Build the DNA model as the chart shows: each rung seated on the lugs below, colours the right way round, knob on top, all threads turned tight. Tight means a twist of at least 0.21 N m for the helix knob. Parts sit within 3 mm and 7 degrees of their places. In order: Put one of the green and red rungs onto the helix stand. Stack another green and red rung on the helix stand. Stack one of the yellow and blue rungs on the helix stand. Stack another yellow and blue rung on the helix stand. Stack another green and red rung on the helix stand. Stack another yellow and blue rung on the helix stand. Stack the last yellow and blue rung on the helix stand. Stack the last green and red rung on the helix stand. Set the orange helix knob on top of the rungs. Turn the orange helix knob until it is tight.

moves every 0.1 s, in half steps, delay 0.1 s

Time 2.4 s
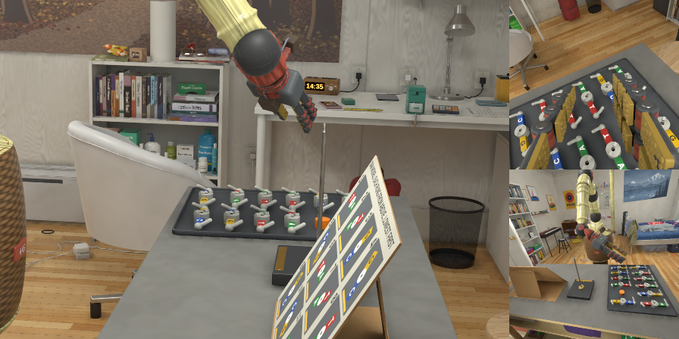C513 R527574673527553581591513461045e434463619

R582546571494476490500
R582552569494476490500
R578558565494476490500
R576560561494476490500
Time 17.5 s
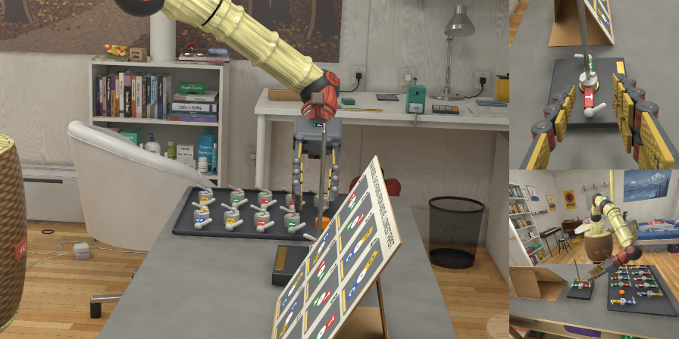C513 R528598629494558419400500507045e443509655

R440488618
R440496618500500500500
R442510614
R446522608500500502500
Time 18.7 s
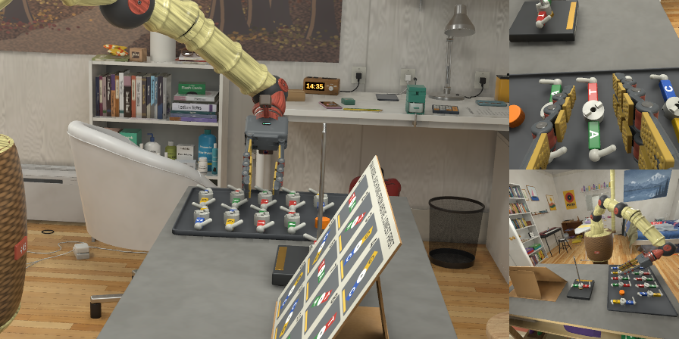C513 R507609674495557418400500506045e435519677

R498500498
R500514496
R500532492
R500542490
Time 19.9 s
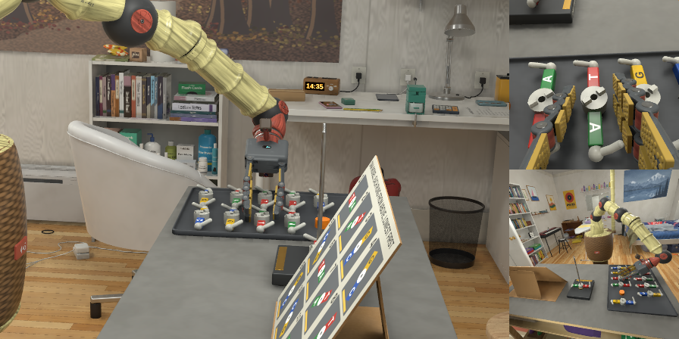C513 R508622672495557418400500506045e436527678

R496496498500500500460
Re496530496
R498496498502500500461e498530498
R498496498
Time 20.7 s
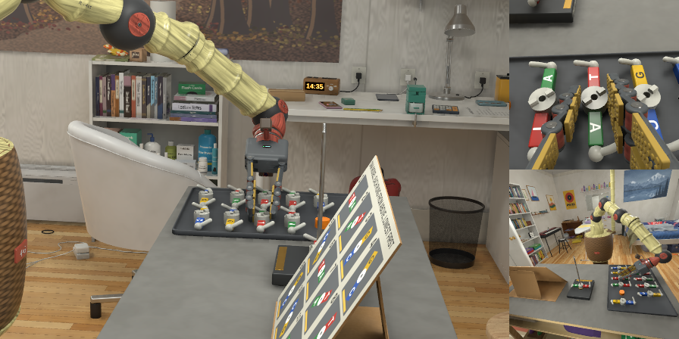C513 R508622672495557418400500506030e435529677

R496474496
R496450496
R496422490
R495404480
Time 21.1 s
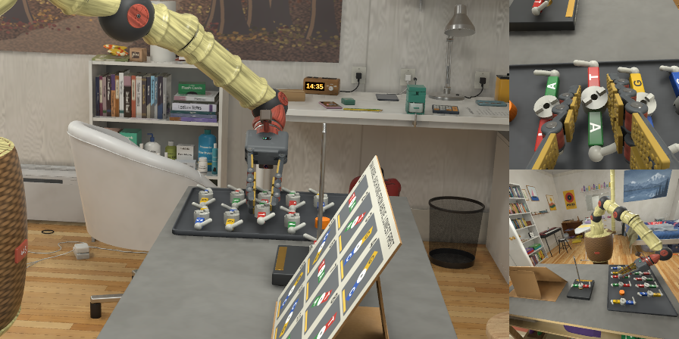C513 R508613671496558418400500505030e434521676

R493388464
R492382448
R496386430498498500500
R503394416498494500500
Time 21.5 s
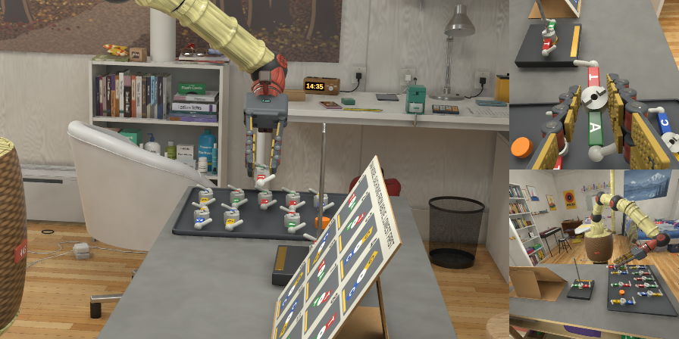C513 R507593663496558419400500505030e431506670

R509404408498490502500
R511408404500490502500
R513414400500488500500
R515416398498486500500
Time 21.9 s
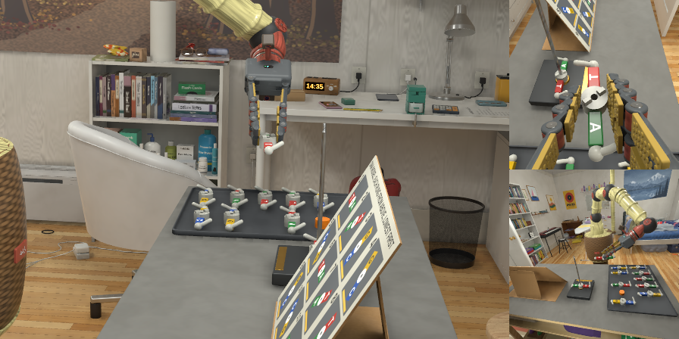C513 R510571641503558419400500496030e423483655

R517418397498486500500
R519420397500484500500
R520422395500484500500
R522426395500482500500
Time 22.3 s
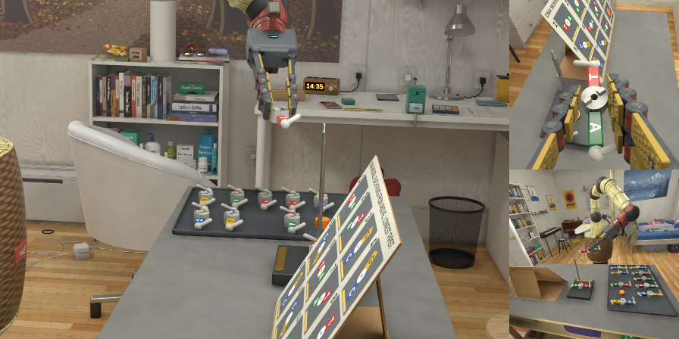C513 R514555619512558419401500485030e415470643

R525430397500478500500
R529434403498476500500
R533450417498474500500
R536468435500470500500
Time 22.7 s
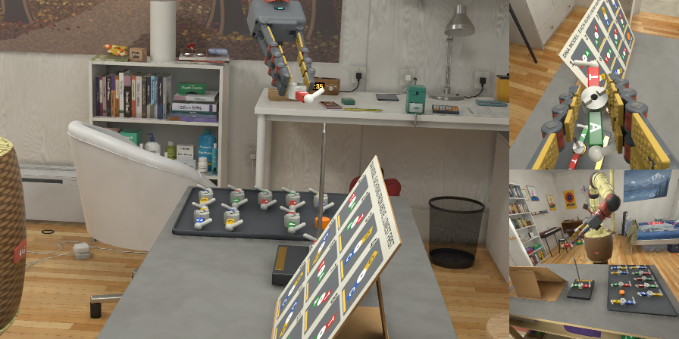C513 R520542599525558422405500469030e407462632

R539490461500468500500
R539506481500470500500
R530518501500478500500
R518518511500486500500
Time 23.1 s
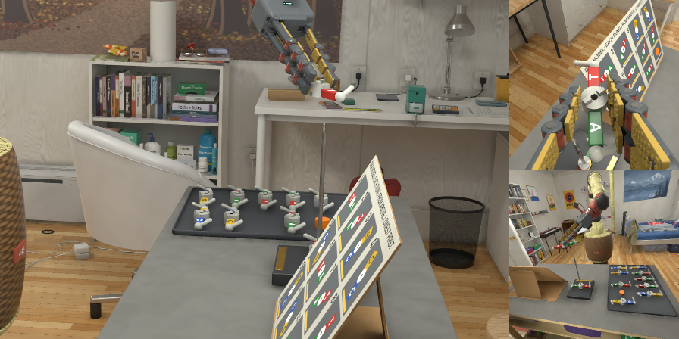C513 R527542594539558428412499452030e405460629

R506510510500492498500
hold
hold
R498496496
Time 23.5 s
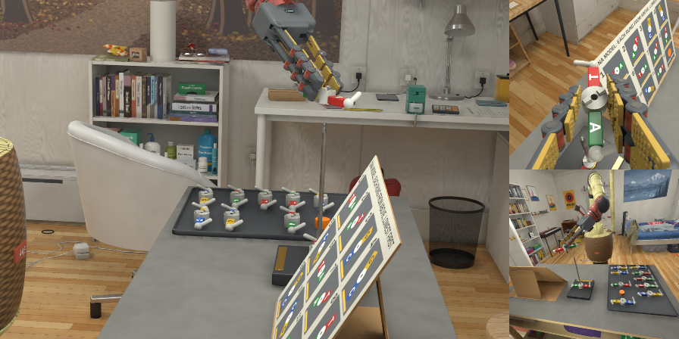C513 R529545596543557430415500448030e405461629

hold
hold
R498498498
R498498498
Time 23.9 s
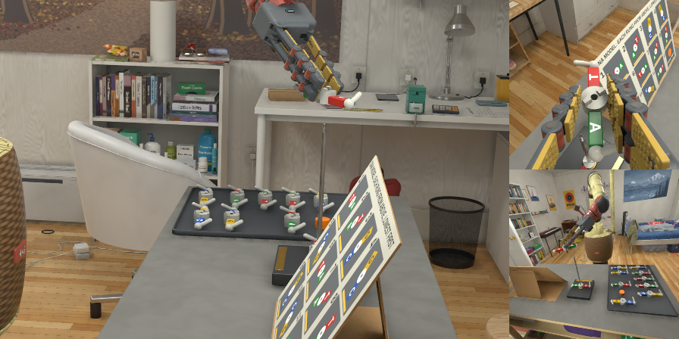C513 R529545596543557430415500448030e405461629

R498498498
hold
hold
R500506510
R499514522
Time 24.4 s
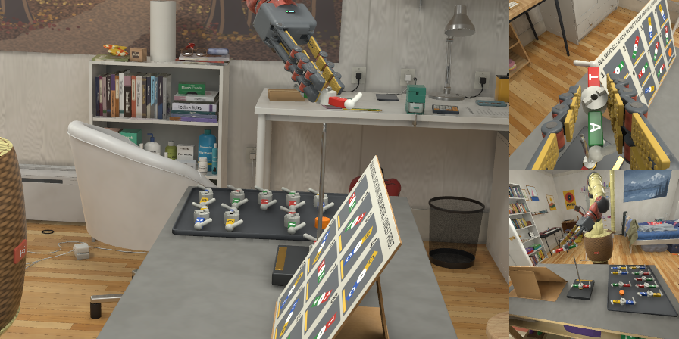C513 R529546597543558430415500448030e406461629

R501520530
R501522530
R499524524
R500522514
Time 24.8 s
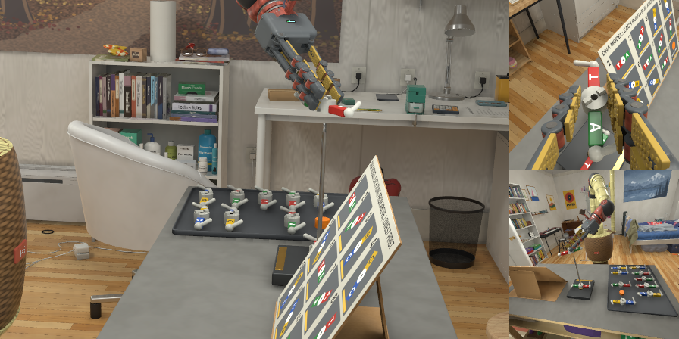C513 R530551603542557430415500448030e408464632

R498518506
R498516502
R498514500
R496514498
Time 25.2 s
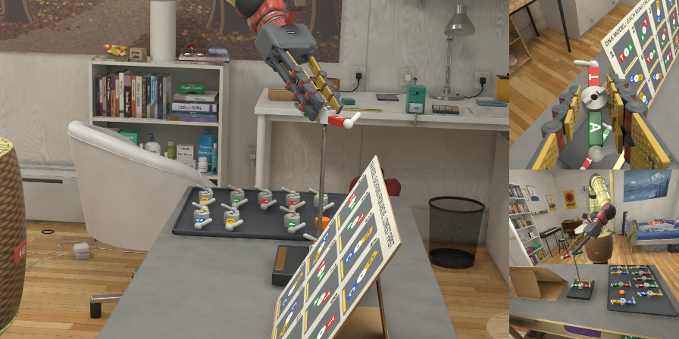C513 R530555604543557430415500448030e410466633

R496512498
R496512498
hold
hold
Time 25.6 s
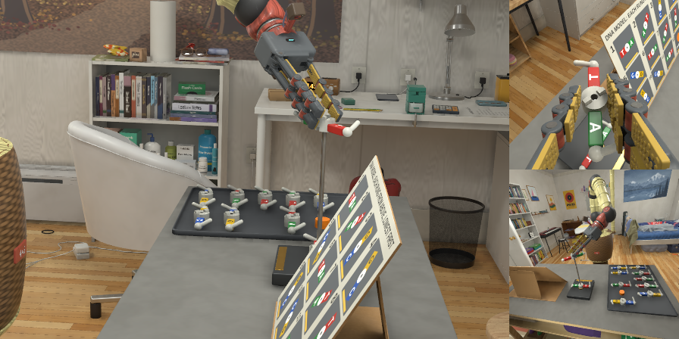C513 R530558604543558430415500448030e411467633

hold
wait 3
R496496496
hold
hold
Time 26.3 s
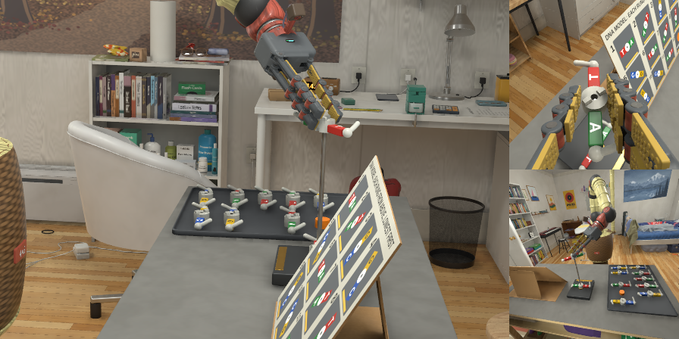C513 R530558604543558430415500448030e411467633

hold
hold
R496500498
R496506498
R498514498
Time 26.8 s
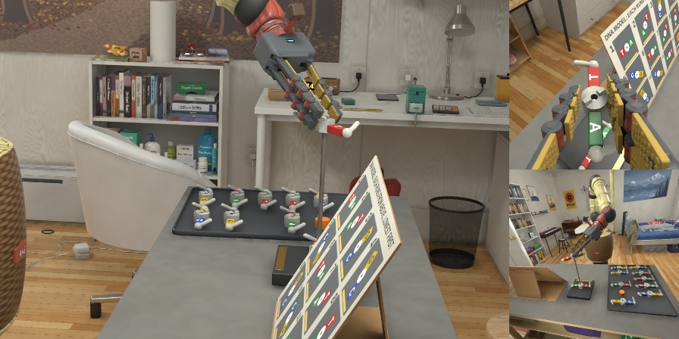C513 R530558604543558430415500448030e411467633

R498524498
R498532498
R496550498
R496568498
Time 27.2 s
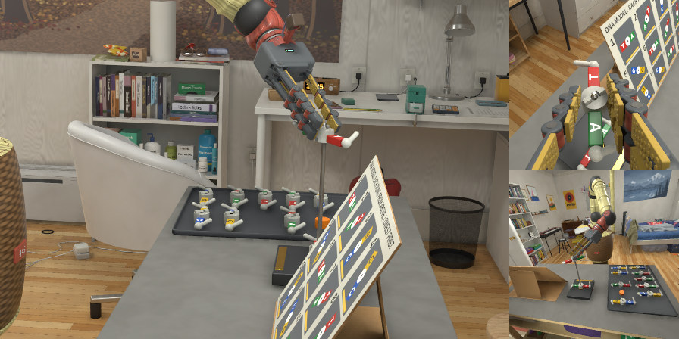C513 R530565604542558430415500448030e413471633

R498586498
R498592498
R496596498
R496596496
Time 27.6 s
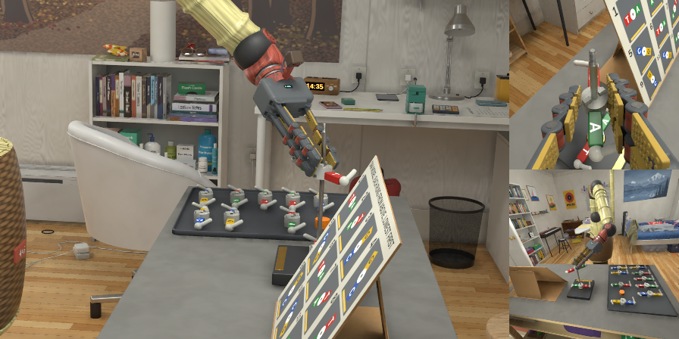C513 R530584604542557430414499448030e420481635

R496590496
R496582496
R496564498
R496546498
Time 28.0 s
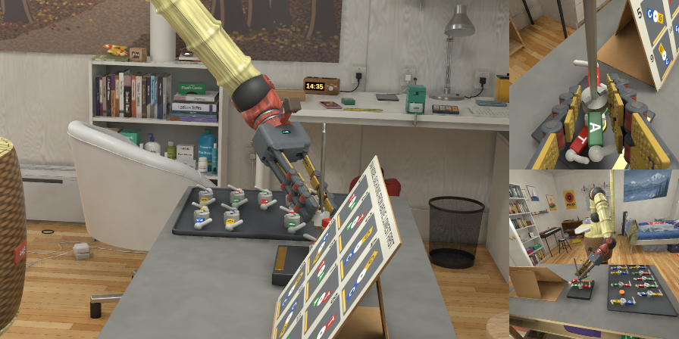C513 R530603604542557430415500448030e426492636

R496530498
R496520496500500500514
hold
hold
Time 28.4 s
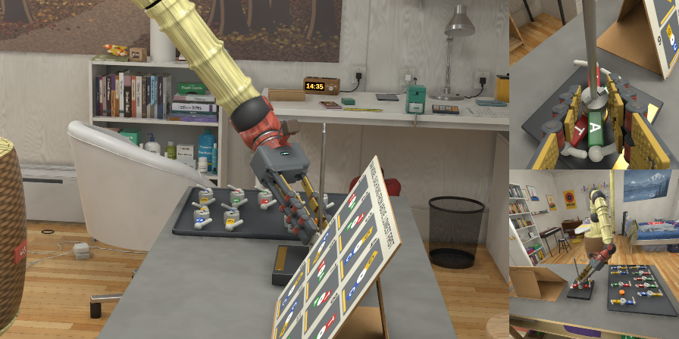C513 R530610604543557430415500448030e428496637

R496498496
hold
hold
hold
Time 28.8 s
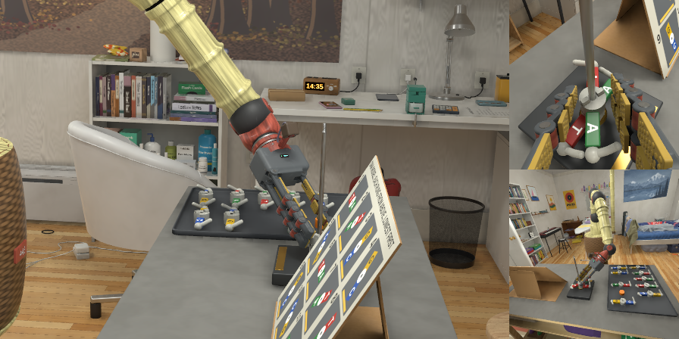C513 R530610604542557430415500448044e428496637

hold
R498496500
hold
hold
R492482510
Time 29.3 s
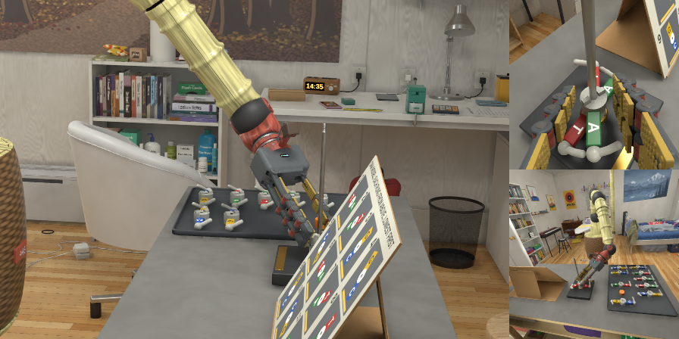C513 R530610604542557430415500448045e428496637

R481464525
R470442547
R460430561500504500500
R453430578500510500500
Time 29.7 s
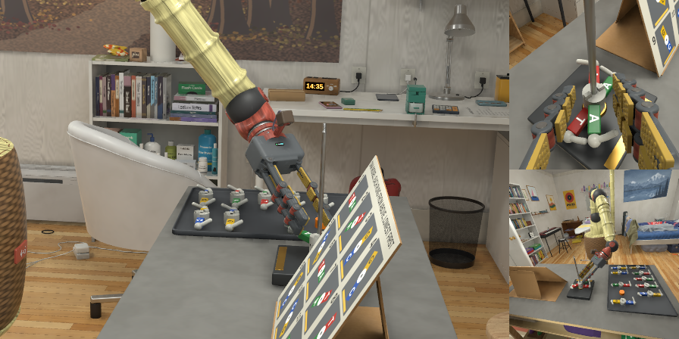C513 R526602612543557430415500448045e422488641

R451440592500516500500
R449460600498522502500
R447476602500528502500
R443496602500532500500
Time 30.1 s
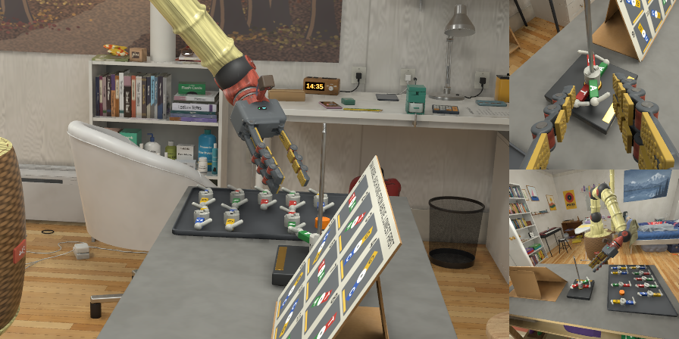C513 R517592629536557426410500456045e418484648

R443508600500534500500
R443520598500534500500
R445526598500534500500
R445534596500534500500
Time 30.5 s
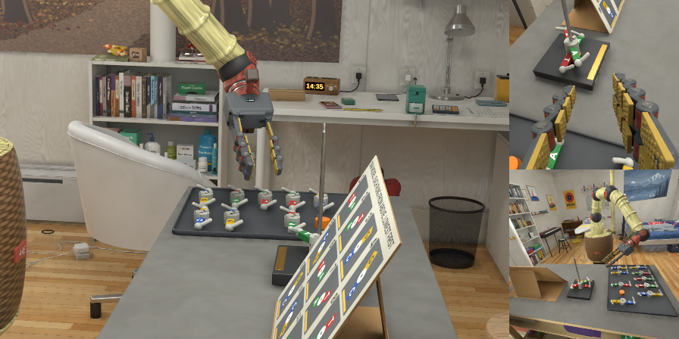C513 R505593651518557420402500478045e421490662

R447540590500532500500
R456548573500528500500
R464552555500522500500
R477546531
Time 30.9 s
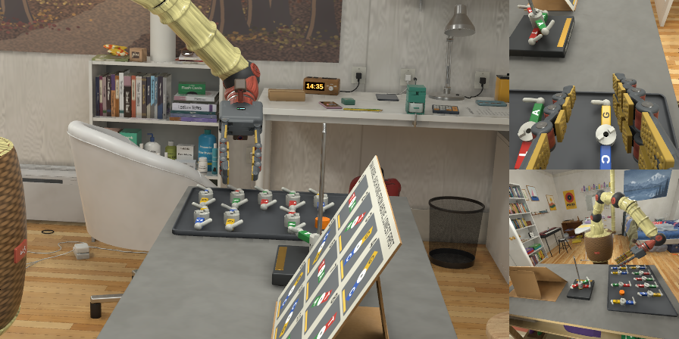C513 R494604672499557418400501502045e426506676

R488536514502506500500
R494518502
hold
hold
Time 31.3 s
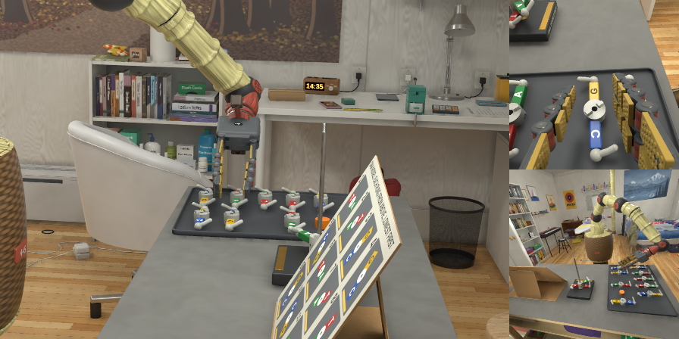C513 R492610675495557418400500506045e427511678

hold
R498514496
R500530492
R498540488
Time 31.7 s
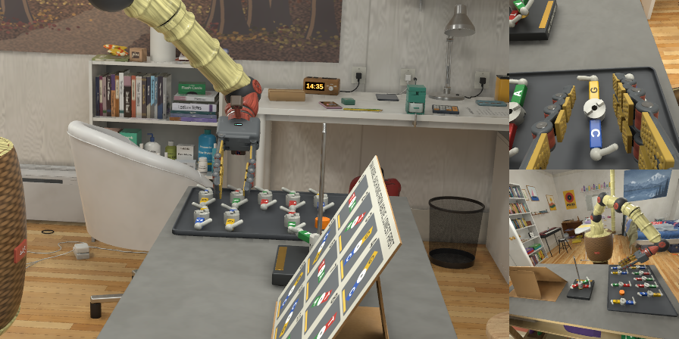C513 R492613675495557418400500506045e428513678

R498538490
R496532490
R496520492500498500500
R496508496
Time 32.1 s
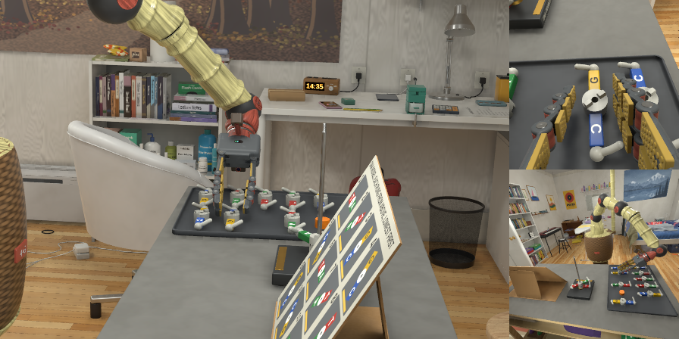C513 R493621673495557418400500507045e429518678

hold
hold
R498496498500500500460
R498496498500500500460
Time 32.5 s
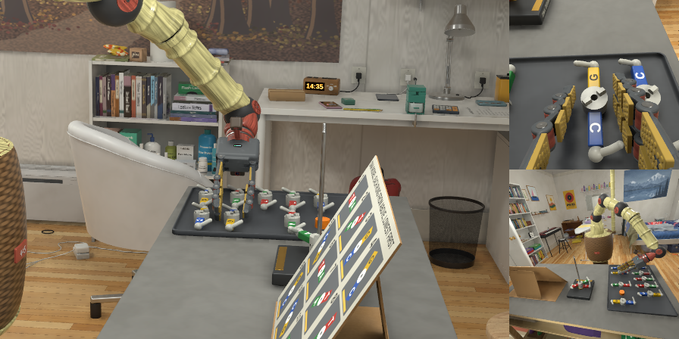C513 R492622673495557418400500506045e429518679

R498496498500500500460
hold
hold
R498496498502500500460
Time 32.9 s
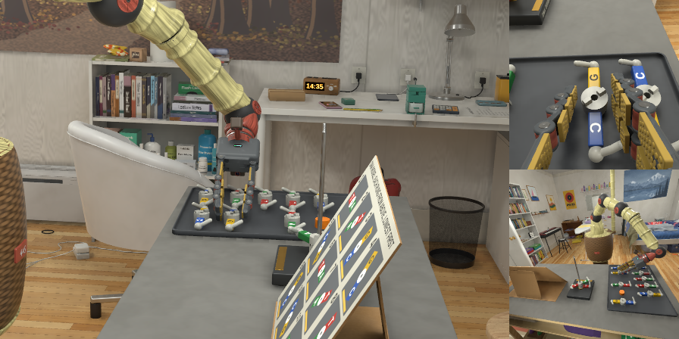C513 R493622673495557418400500506037e429518679

hold
hold
hold
hold
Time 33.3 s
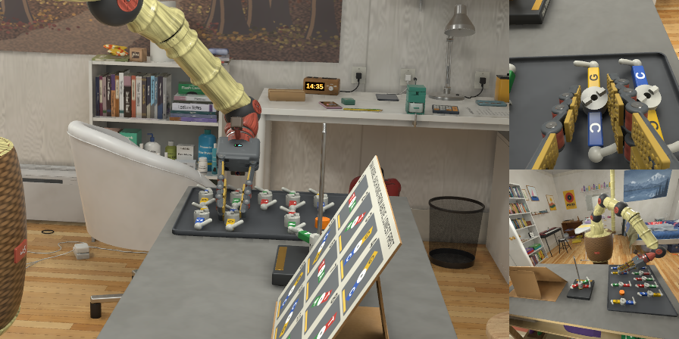C513 R493622673495557418400500506031e429518678

hold
hold
R496474498
R496448496
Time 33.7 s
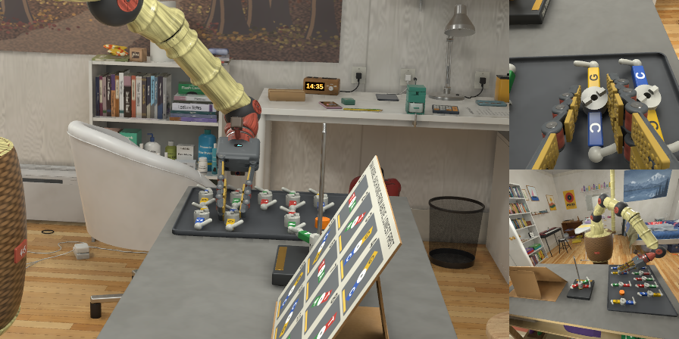C513 R492620673495557418400500506030e429516678

R500414492500496498500
R503392482500494500500
R509380472500488500500
R513380458498484500500
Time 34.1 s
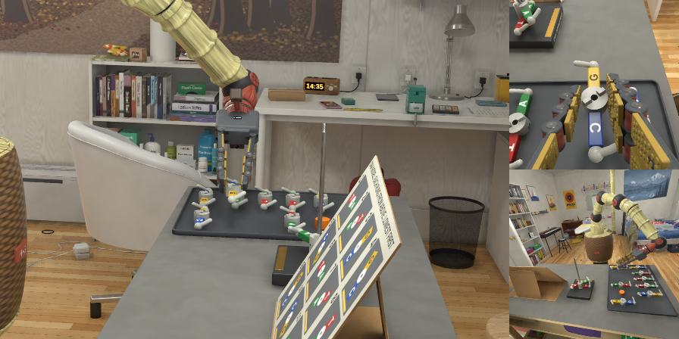C513 R494600669500558419400500500030e424499674

R522386443498480500500
R530394427498478502500e472428451
R537402417498478502500e474438443
R539408411500478500500
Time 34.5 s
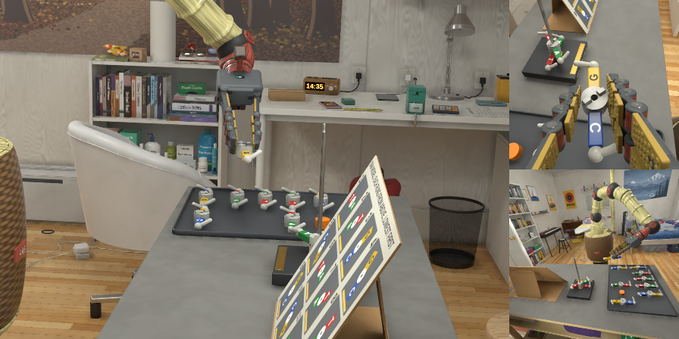C513 R499580658511558419401500486030e418485665

R541412407500478500500
R541414405498478500500
R543418405498478500500
R545420405500478500500
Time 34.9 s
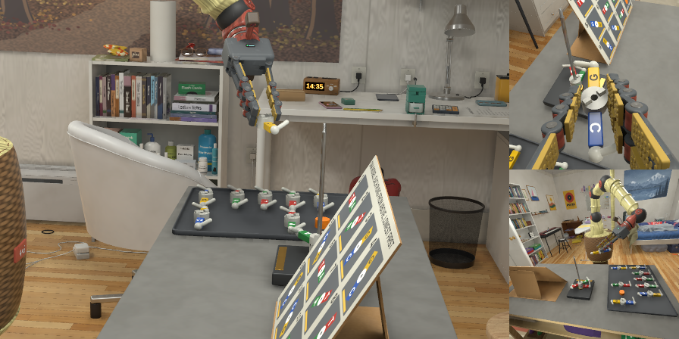C513 R509561636526558422405500468030e409468649

R545422403500476500500
R545424401500474500500
R545430401498470500500
R547436404500466498500
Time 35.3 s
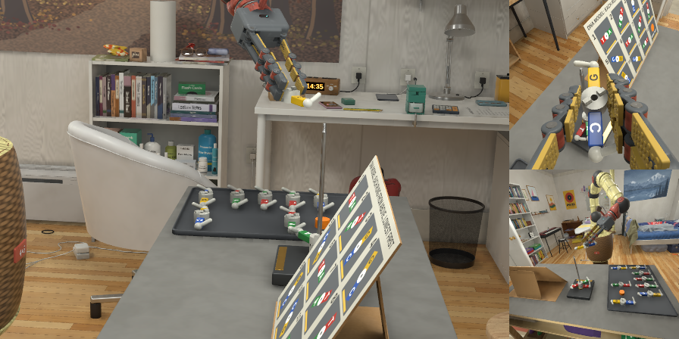C513 R519546616540558429413499451030e402458636

R547446410500462498500
R545460417500456500500
R540484435500452500500
R534506453500448498500
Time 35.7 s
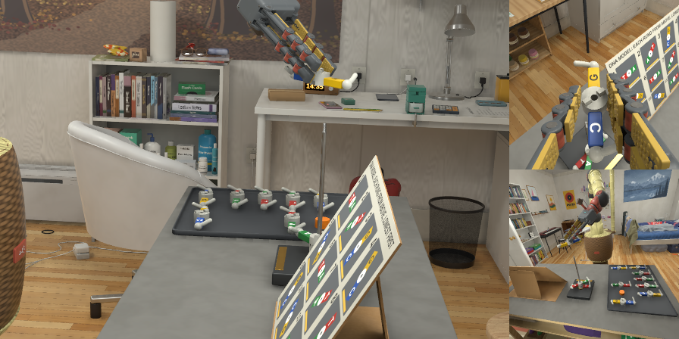C513 R529538599559558444432499427030e394453625

R525524471500448498500
R517532485500454500500
R506534498500466500500
R500528508502480500500
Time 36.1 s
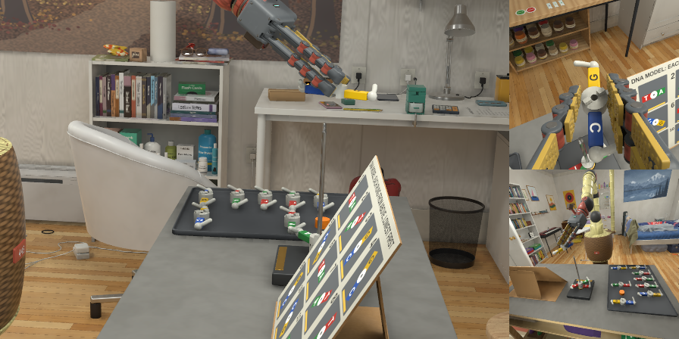C513 R533544595574557465458499409030e390454620

R496514508500490500500
hold
hold
hold
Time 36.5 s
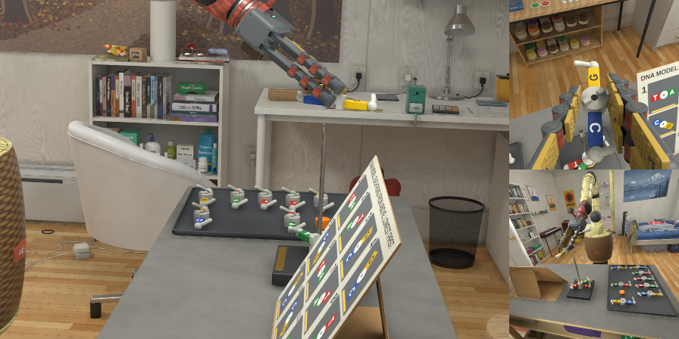C513 R533546596576557468462499407030e389455620

R494504508
R487512520
R483516525500500498500
R483516525
R485516518
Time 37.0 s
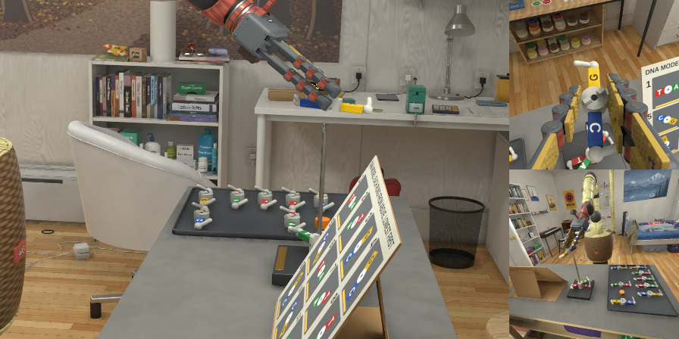C513 R531550601576557468462499408030e387458621

R492518510
R496518502
R498516498
R496512498
